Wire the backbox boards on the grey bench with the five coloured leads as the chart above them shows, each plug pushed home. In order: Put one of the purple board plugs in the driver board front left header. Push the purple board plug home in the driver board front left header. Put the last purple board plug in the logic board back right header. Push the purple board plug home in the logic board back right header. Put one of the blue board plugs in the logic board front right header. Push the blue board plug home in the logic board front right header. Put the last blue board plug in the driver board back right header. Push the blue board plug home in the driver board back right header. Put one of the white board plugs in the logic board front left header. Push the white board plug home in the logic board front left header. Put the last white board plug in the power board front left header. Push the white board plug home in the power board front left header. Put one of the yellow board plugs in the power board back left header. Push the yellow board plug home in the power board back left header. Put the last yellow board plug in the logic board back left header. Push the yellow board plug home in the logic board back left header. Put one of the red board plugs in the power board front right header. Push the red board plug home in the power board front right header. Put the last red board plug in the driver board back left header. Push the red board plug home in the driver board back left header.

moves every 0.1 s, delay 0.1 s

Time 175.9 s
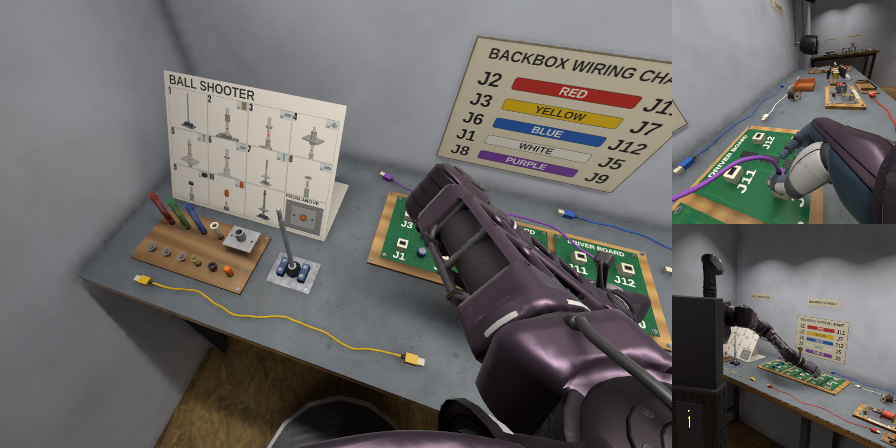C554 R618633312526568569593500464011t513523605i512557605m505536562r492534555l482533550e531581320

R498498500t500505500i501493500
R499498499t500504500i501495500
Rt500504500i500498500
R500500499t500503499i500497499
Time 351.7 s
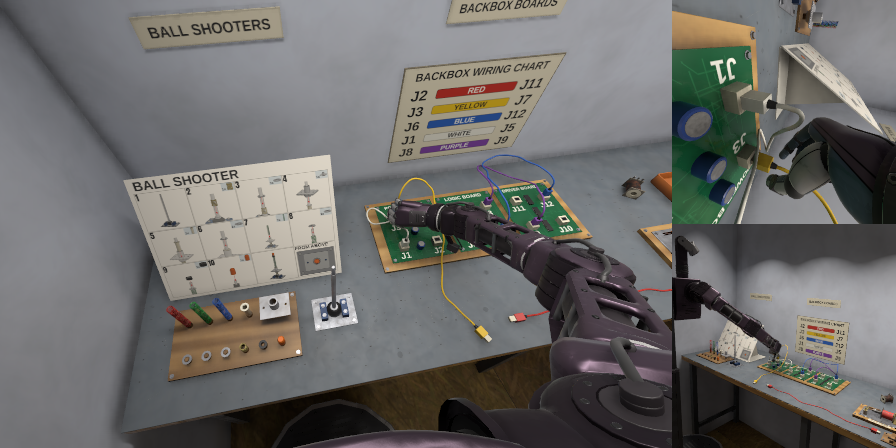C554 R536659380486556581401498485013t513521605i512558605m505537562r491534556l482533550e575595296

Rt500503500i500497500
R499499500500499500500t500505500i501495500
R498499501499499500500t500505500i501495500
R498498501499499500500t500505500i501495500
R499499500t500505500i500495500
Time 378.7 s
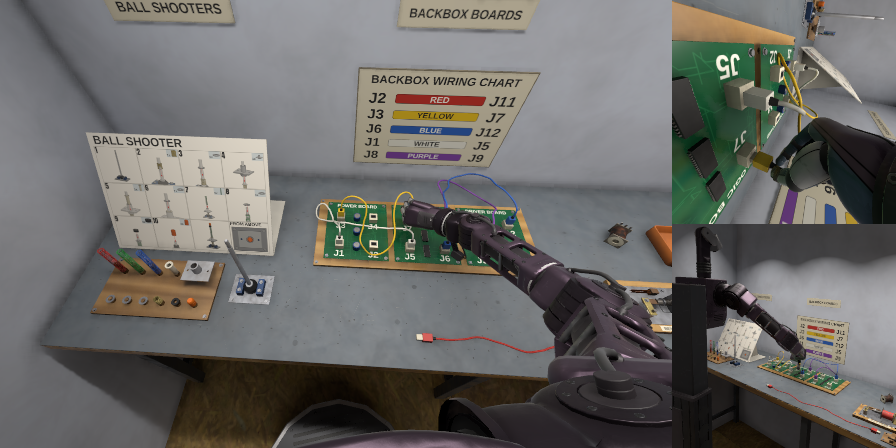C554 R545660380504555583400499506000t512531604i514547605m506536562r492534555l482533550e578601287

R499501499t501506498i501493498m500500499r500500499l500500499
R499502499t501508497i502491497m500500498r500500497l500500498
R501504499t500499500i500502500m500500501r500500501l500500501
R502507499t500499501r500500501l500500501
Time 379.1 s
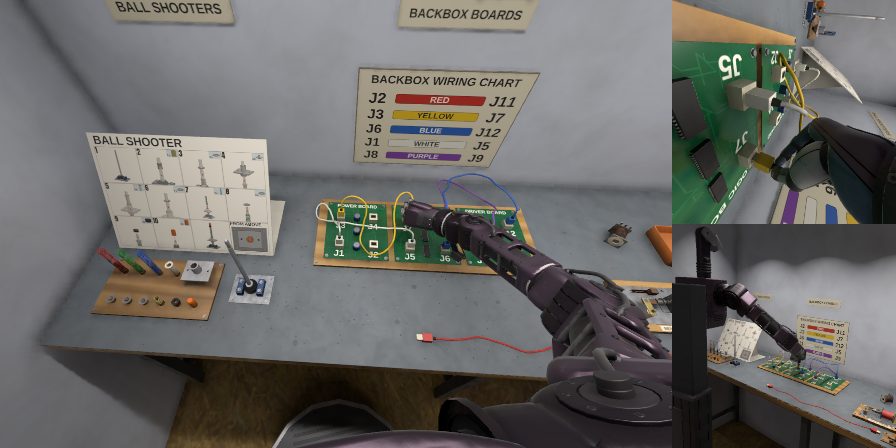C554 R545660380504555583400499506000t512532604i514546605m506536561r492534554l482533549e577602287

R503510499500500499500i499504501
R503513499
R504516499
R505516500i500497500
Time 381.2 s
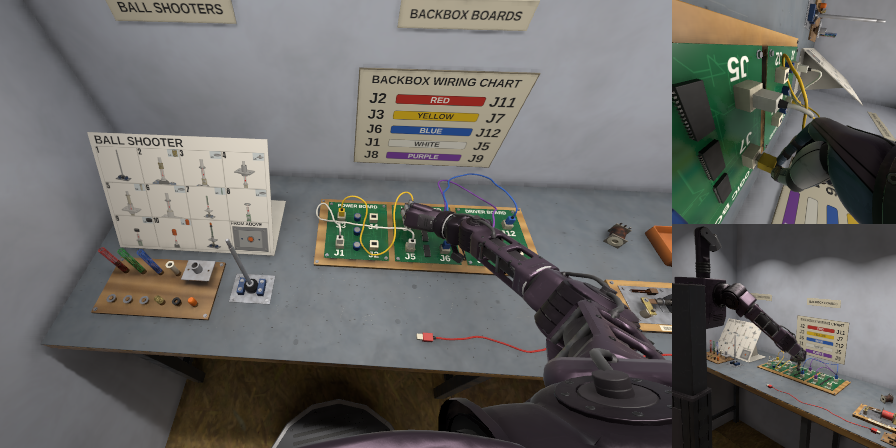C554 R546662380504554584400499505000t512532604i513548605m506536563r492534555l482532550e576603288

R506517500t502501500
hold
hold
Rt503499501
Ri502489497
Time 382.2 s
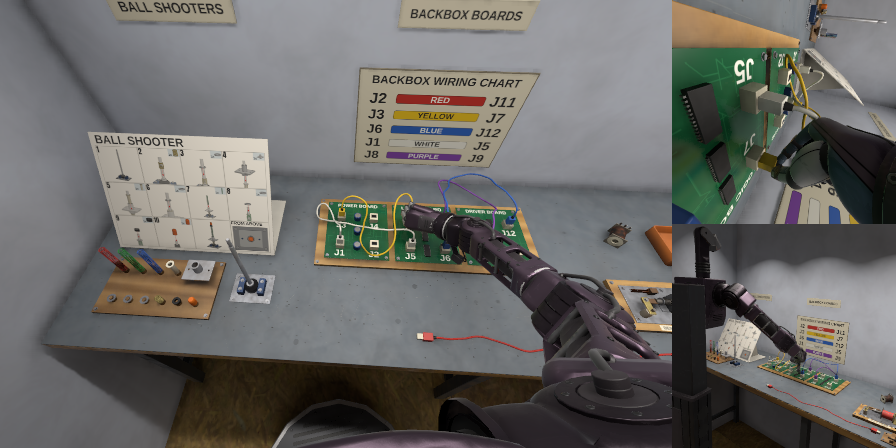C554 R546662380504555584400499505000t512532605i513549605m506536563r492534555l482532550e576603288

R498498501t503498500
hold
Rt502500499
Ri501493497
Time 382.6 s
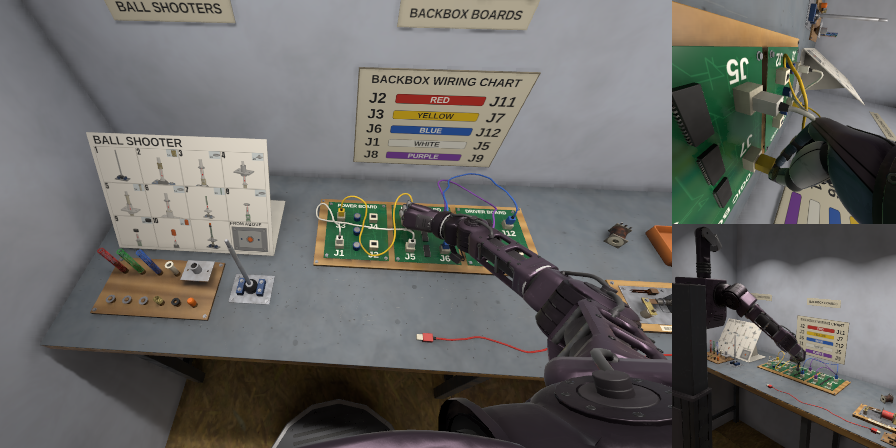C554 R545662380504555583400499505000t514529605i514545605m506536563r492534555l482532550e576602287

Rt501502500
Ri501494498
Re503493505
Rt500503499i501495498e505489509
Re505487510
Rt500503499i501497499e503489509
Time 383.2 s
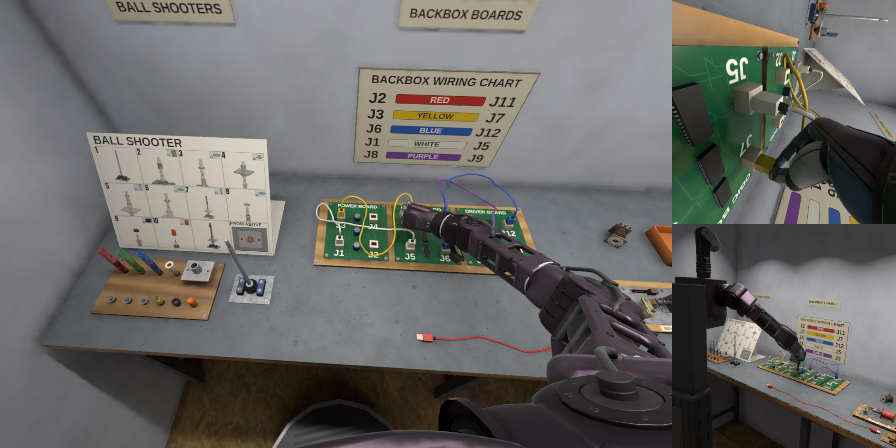C554 R544662380504555583400499505000t514529605i514545604m506536563r492534555l482532550e577600289

Re502489509
Ri500498500e502489509
Re501489510
Rt499502500i500498500e501489510
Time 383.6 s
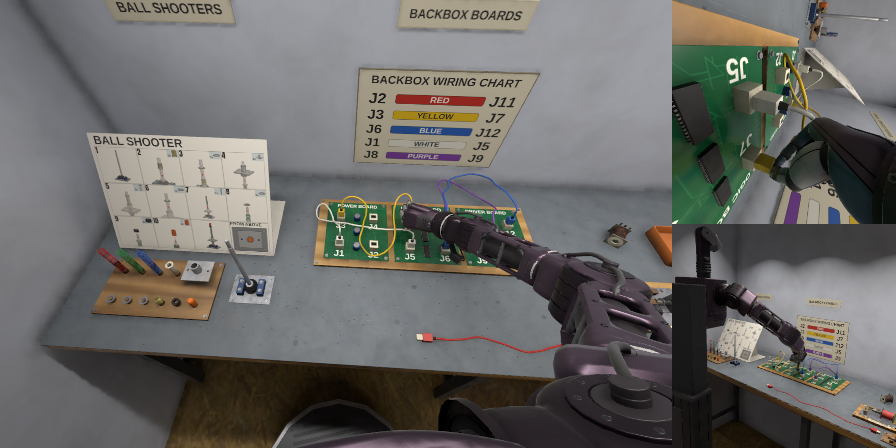C554 R545662380504555583400500505000t514531604i514545605m506536563r492534555l482532550e579595293

Ri500499500e500489510
R500500501e499489511
Ri500499499e497488512
R500500501t499496500i499504499e497488512
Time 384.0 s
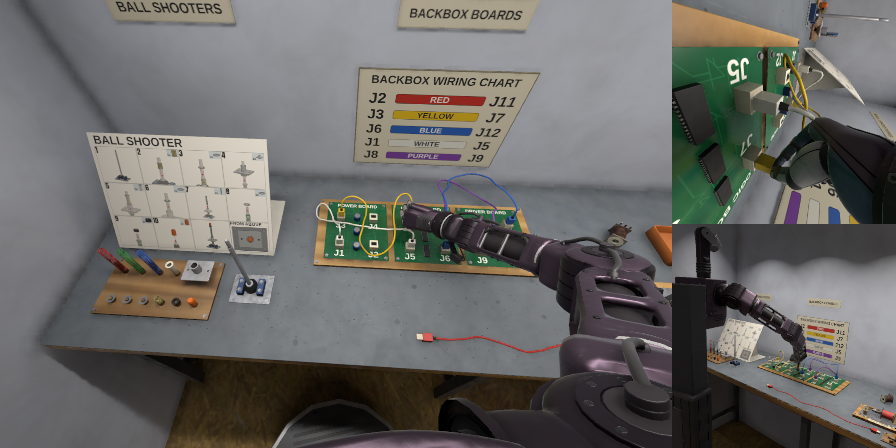C554 R545662380504555583400499505000t513531605i514546605m506536563r492534555l482532550e579590297

R500499501t499487500i499513499
R499498499t499486500i499515499
R498493490t500491500
R498488481t501497500i500503501
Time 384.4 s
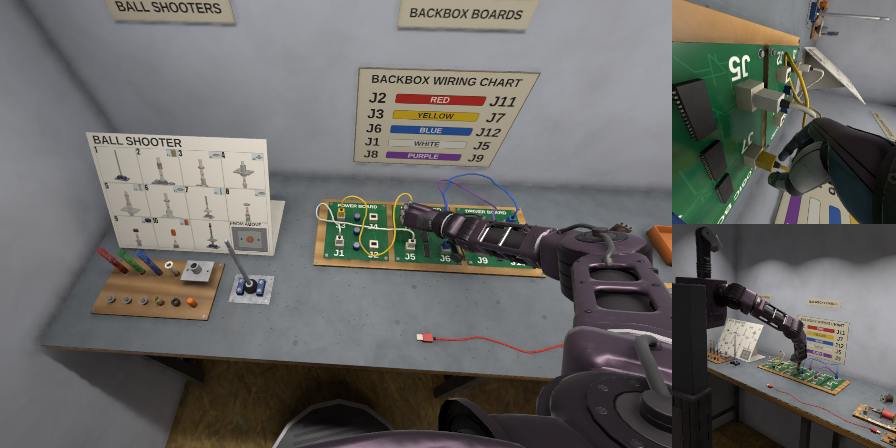C554 R545662379505555583400500506012t512522605i513557604m506536563r492534555l482532550e578588298

R499478476498502502500
R499469477496504504500
R499460478494506507500
R499460478492508510500
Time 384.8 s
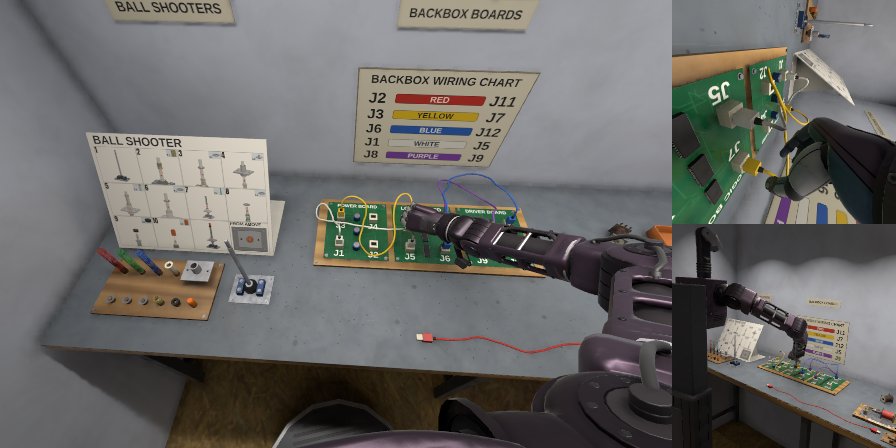C554 R545654372506557582400497509017t513519605i513560605m506536563r492534555l482532550e588584290

R501468476490509512500
R503479476490510512500
R505488476490511512500
R507494476490511512500
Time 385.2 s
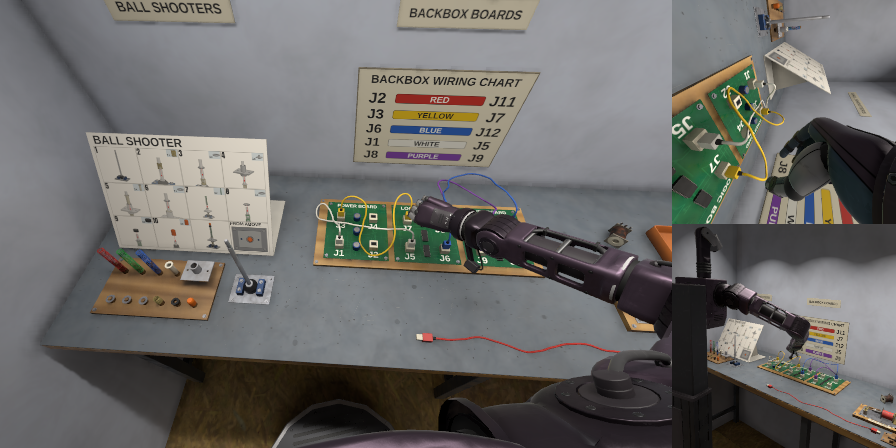C554 R546642363506568573404485521017t513519605i513560605m506536563r492534555l482532550e596583277

R507497477490511512500
R507500478489511513500
R507502477489511512500
R507502477489511512500
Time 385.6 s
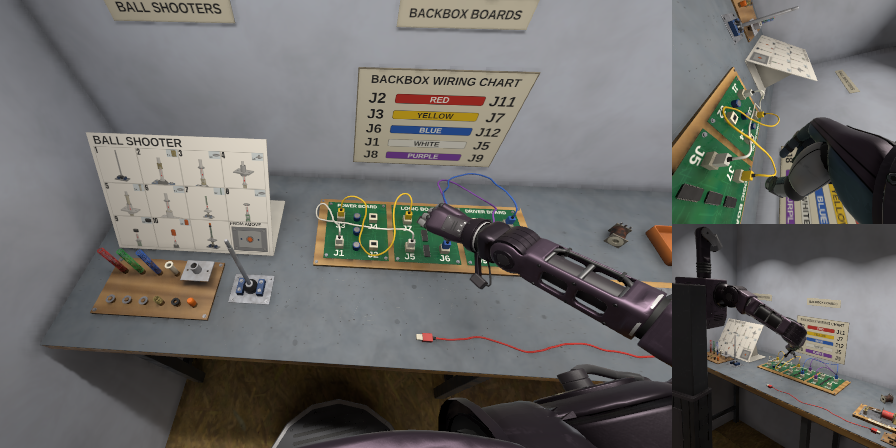C554 R549641352503580560413472541017t513519605i513560605m506536563r492534555l482532550e599586263

R506502476489511512500
R506501477490511512500
R506501477490511512500e502502474
R506501477489511512500e501501475
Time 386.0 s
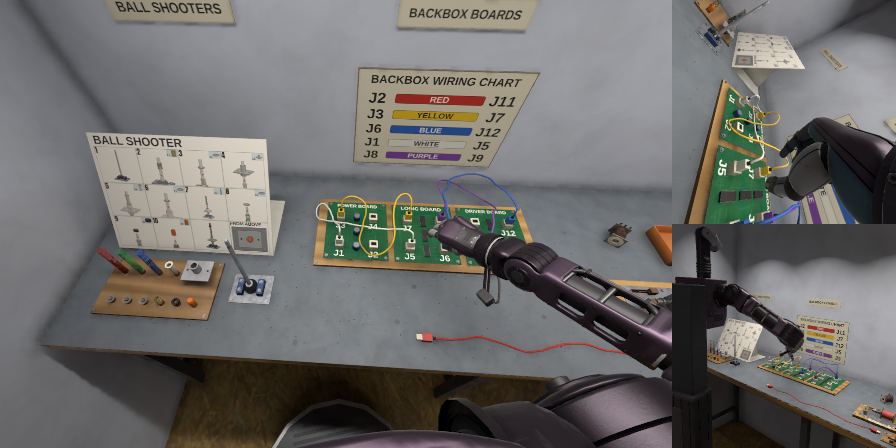C554 R552642342496588548426465558017t513519605i513560605m506536563r492534555l482532550e600587253

R506501477489511512500
R506501476489511512500
R505501476489510512500
R505501476489510512500
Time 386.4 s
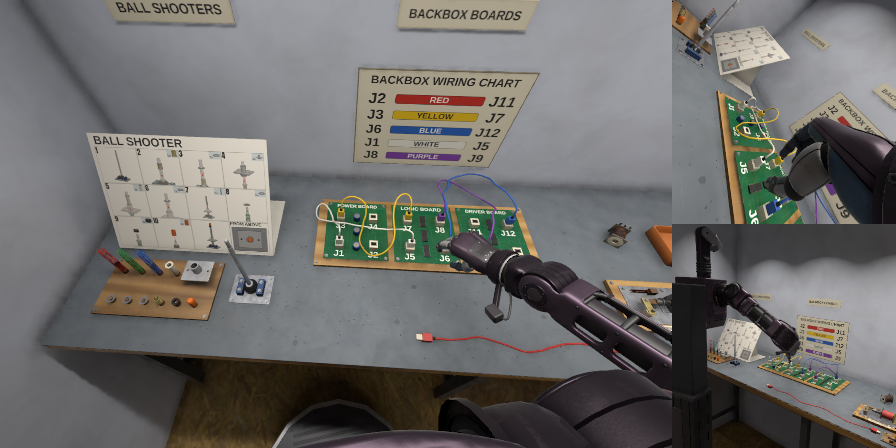C554 R554643334488592537440464572017t513519605i513560605m506536563r492534555l482532550e600588246

R505501477489511511500
R504501477489511511500
R504500477489511512500
R504500476489511512500
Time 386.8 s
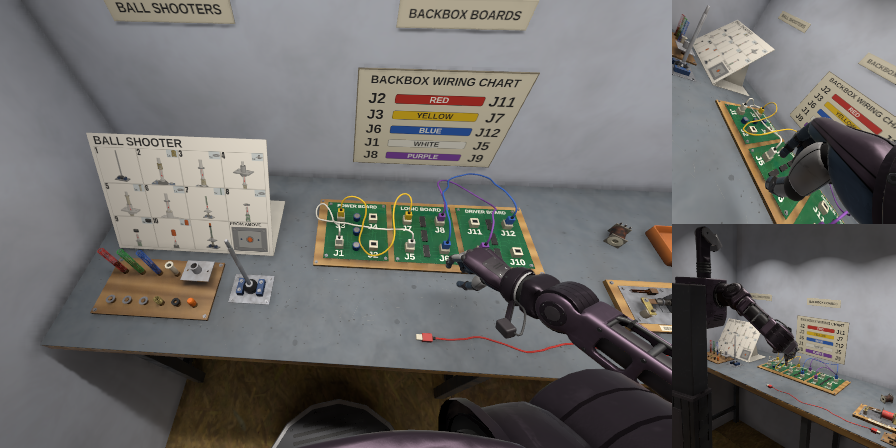C554 R556643324478594525457467584017t513519605i513560605m506536563r492534555l482532550e600586237

R504500476489511512500
R504500477489510512500e496496478
R504501478489510512500
R503502478489511512500e492501476
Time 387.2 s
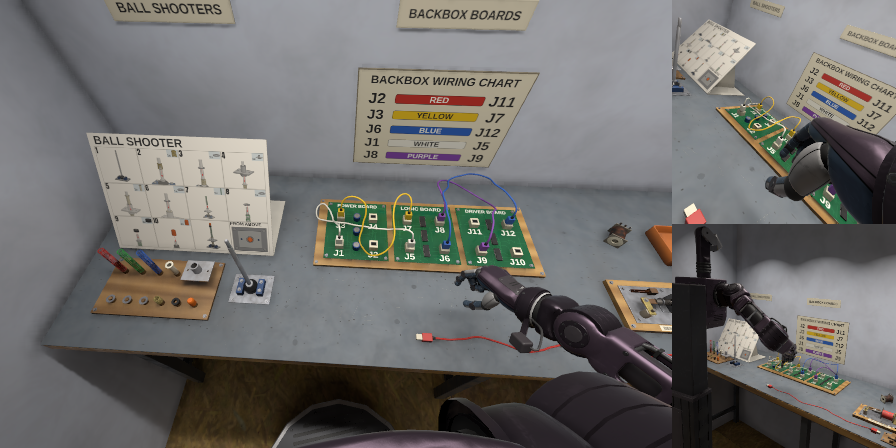C554 R557643314464592516476475594017t513519605i513560605m506536563r492534555l482532550e599583228

R502506478489511512500e487507475
R501510480489511512500e482515475
R498518484490510511500e478523480
R496526488491509510500e478526487
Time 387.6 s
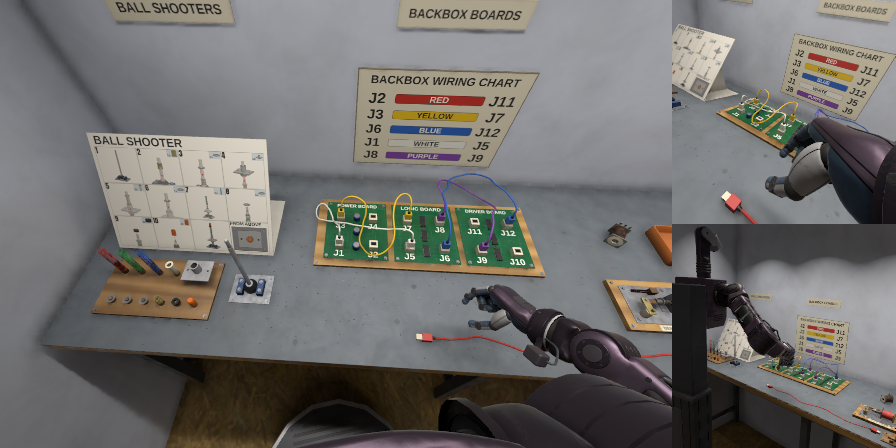C554 R558645305451587509494486599017t513519605i513560605m506536563r492534555l482532550e594586218

R493531494493507508500
R493533498494505506500
R493532501496504504500
R494527501497503503500
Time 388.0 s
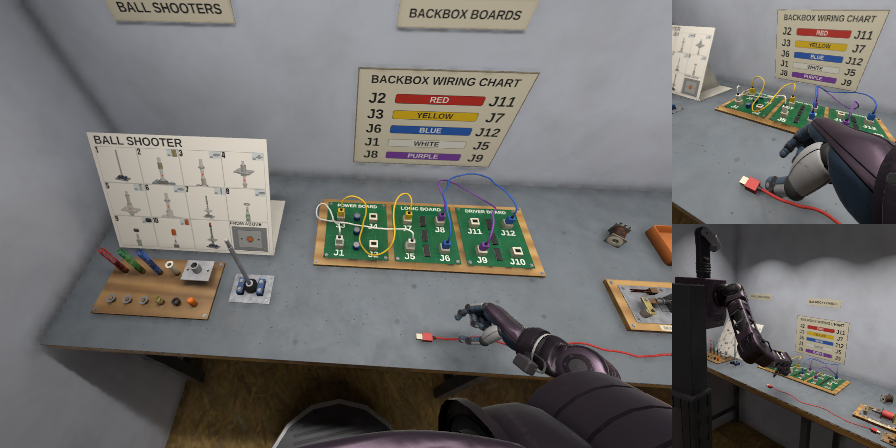C554 R556656301441581506506497600017t513519605i513560605m506536563r492534555l482532550e587595216

R495517501
R497508500498501501500
R499502501
hold
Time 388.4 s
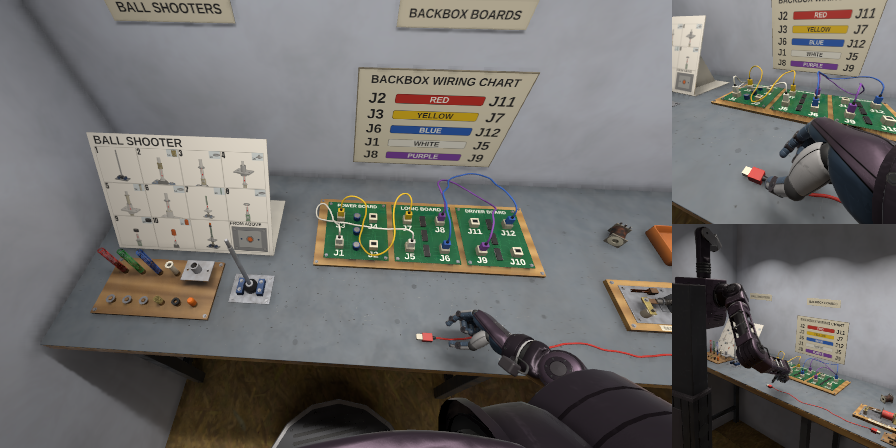C554 R555664301438579505509500600017t513519605i513560605m506536563r492534555l482532550e584600217

hold
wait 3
R499501501
hold
hold
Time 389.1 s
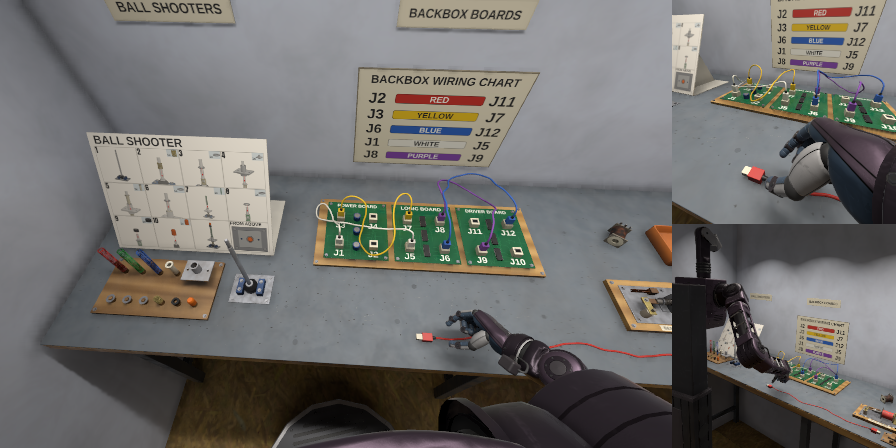C554 R555664302438579505509500600017t513519605i513560605m506536563r492534555l482532550e584600217

hold
R492505502
R485511502
R480515502501501499500
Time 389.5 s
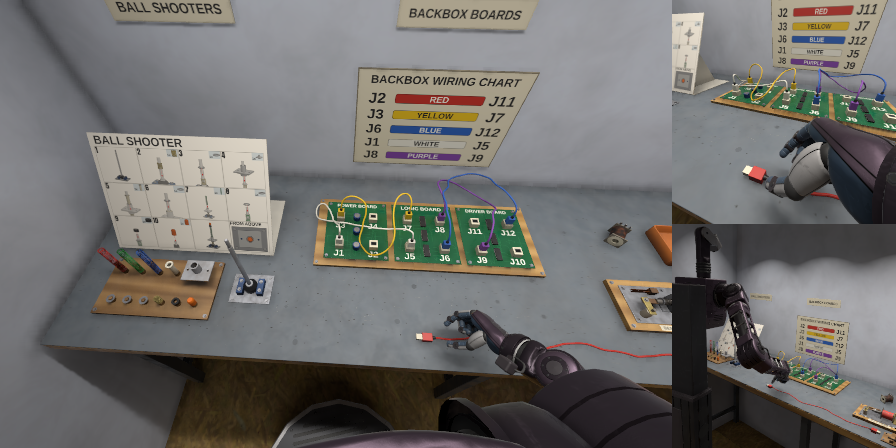C554 R553665302438579505509500600017t513519605i513560605m506536563r492534555l482532550e584601218

R481516502
R485514502
R490512501
R493510501
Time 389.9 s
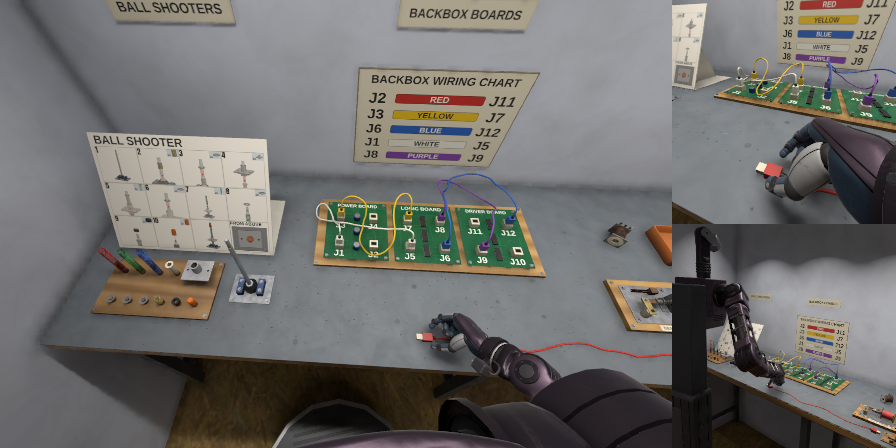C554 R547671303439579506510499600017t513519605i513560605m506536563r492534555l482532550e580606219

R495509501
R496505501
R498502500
hold
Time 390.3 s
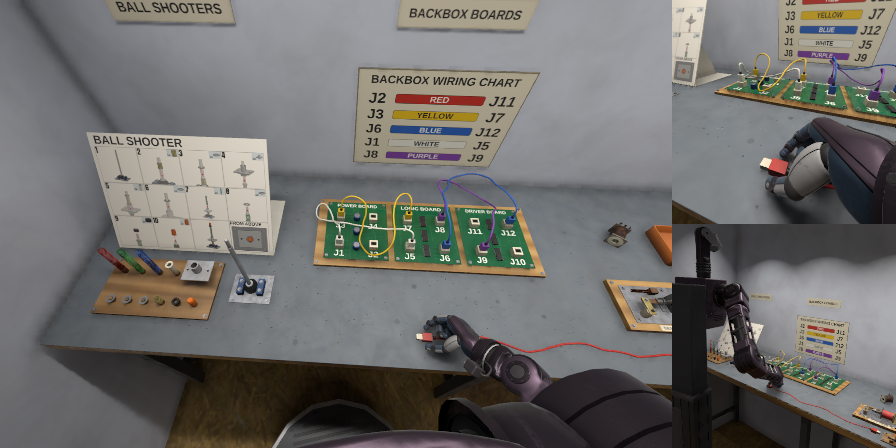C554 R545674303439579506510499600017t513519605i513560605m506536563r492534555l482532550e577608220

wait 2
Rt500506500i500495500
hold
Rt500506500i500495500
Rt500505500i500495500
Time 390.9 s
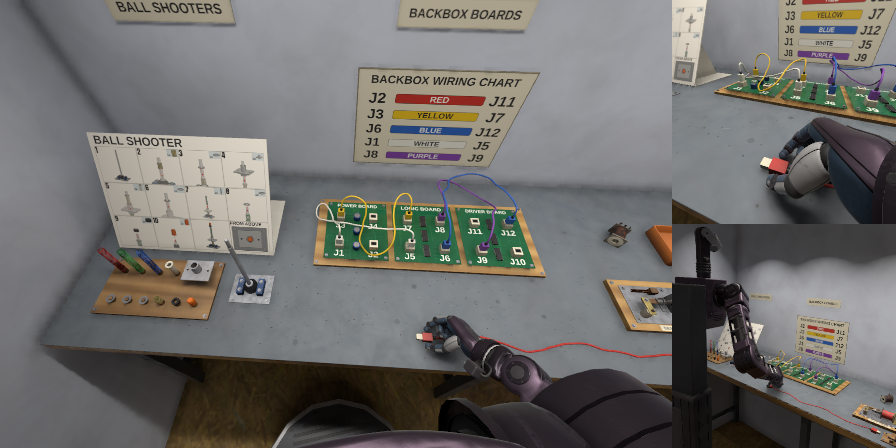C554 R545674303439579506510499600011t513523605i513557605m506536563r492534555l482532550e577608220

Rt500505500i500495500
Rt500505500i501494500
Rt500505498i501494498m500500499
Rt501513495i502486495m500500498r500500498l500501498
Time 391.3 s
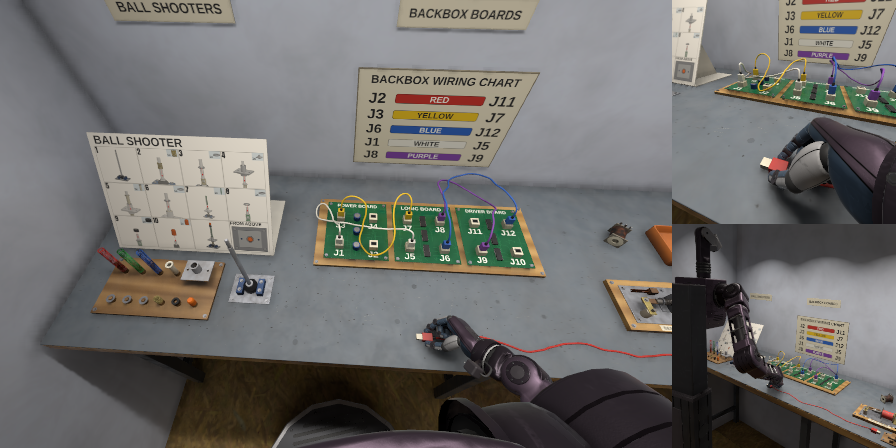C554 R545674303439579506510499600006t513526605i513553606m506536563r492534555l482532550e577608220

Rt502521491i503480491m500500497l501500498
Rt502522491i504480491r500500497l501500498
R499496501t502522491i504479491m500500497l501500498
R499490501r500500498
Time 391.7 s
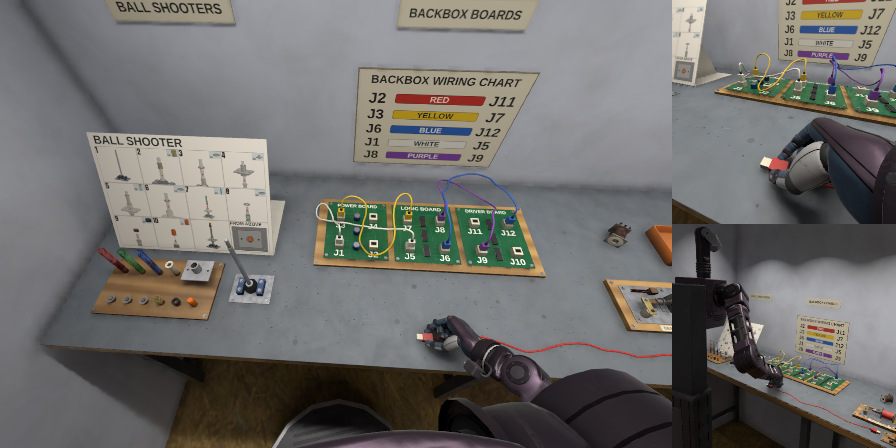C554 R545674303439579506510499600003t513528604i513551605m506536560r492534553l482533548e577608220

R501481500m500500497r500500498l500500498
R502472500r500500498l500500498
R503468500
R503470500m500500497r500500498l500501498
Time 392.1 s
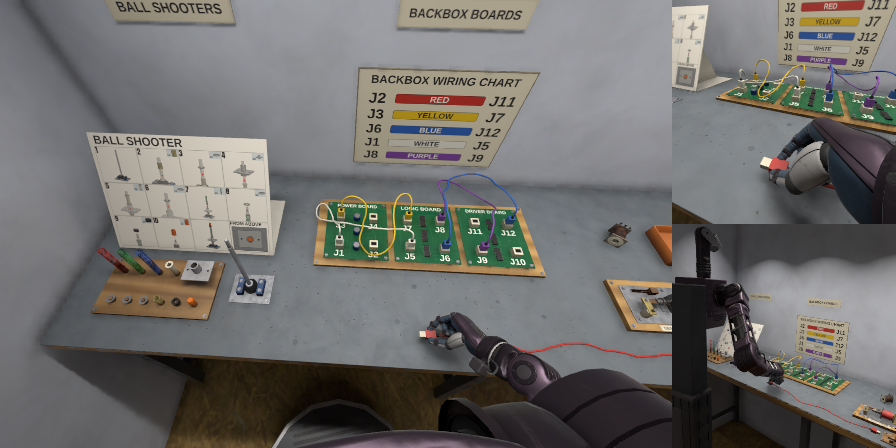C554 R546668303439579506510499600003t513528604i513551605m506537557r492534551l482533546e580605218

R502479500
R500490501
R499497501m500501498r500501499l500501499
hold
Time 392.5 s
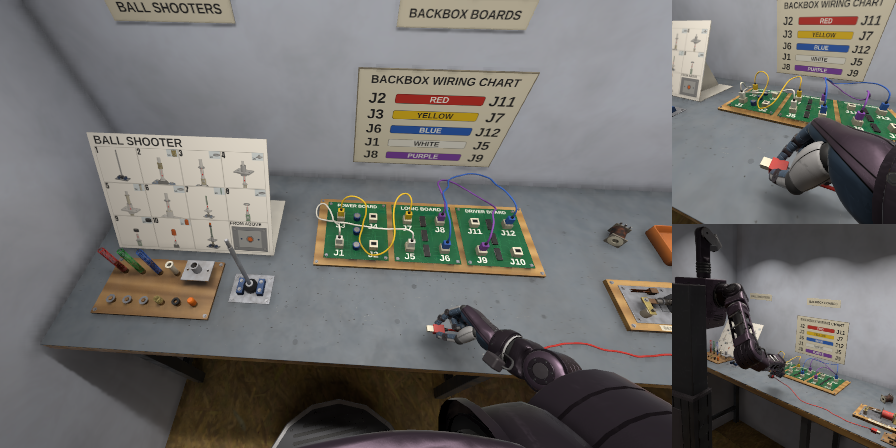C554 R547659302439579506510499600004t513528604i513551605m506537554r492534549l482534544e582601216

hold
R499489501502498498500r499501499
R498477501504496496500
R497466503506493493500
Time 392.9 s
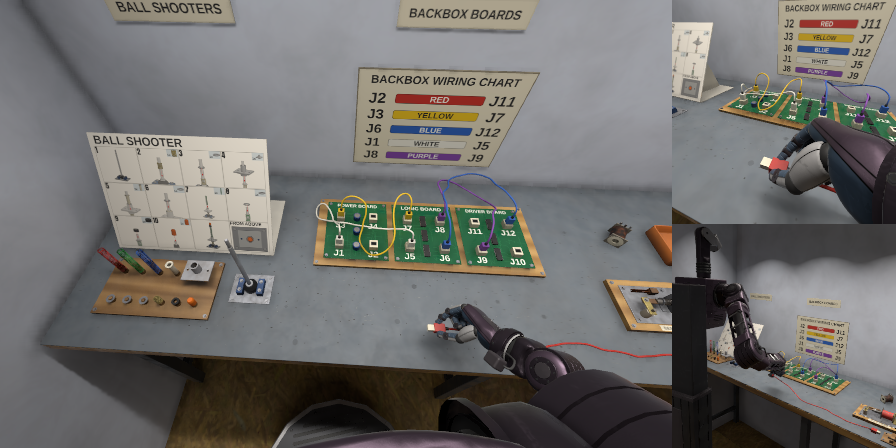C554 R547655303441580507507497600004t513528604i513551605m506538553r491535548l482535543e583599215

R495465506508491490500
R493471511510489488500
R491481515511489488500
R489489519511489488500
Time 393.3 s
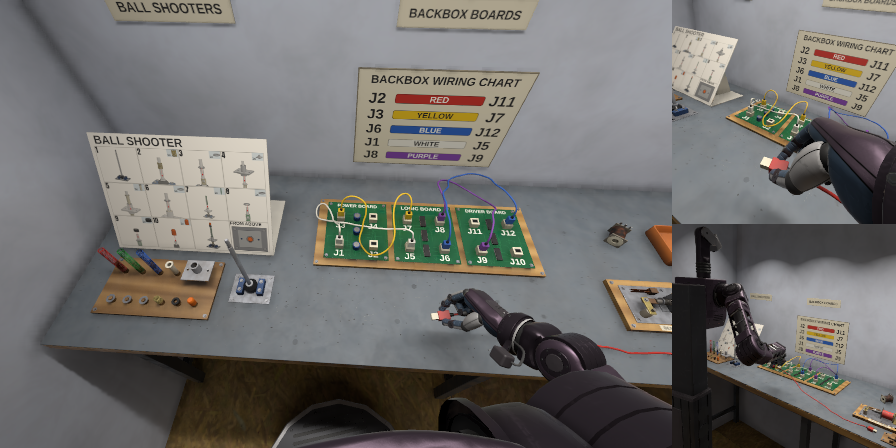C554 R546644305451587509494486599004t513528604i513551605m506538553r491535548l482535543e586596215

R488494521511489488500
R488497521511489488500
R488499521511489488500
R488499521511488488500
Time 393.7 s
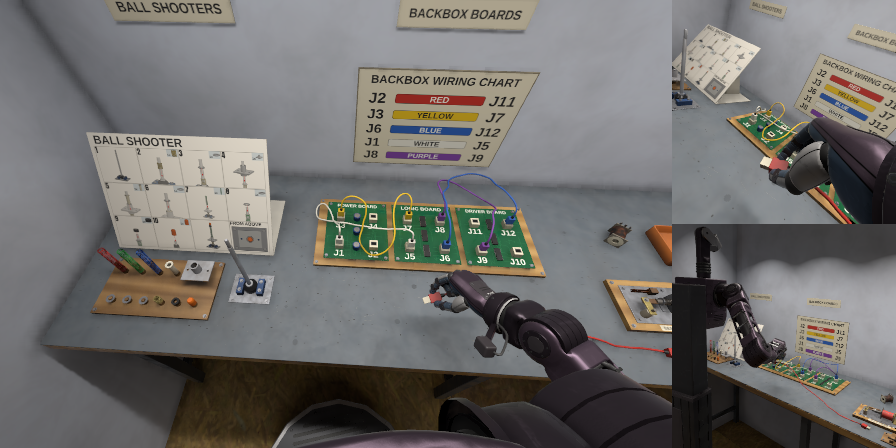C554 R542642314466592517474473593004t513528604i513551605m506538553r491535548l482535543e587600224

R488499522511488488500
R488498522511489488500
R488498522511489488500
R488498521511489488500
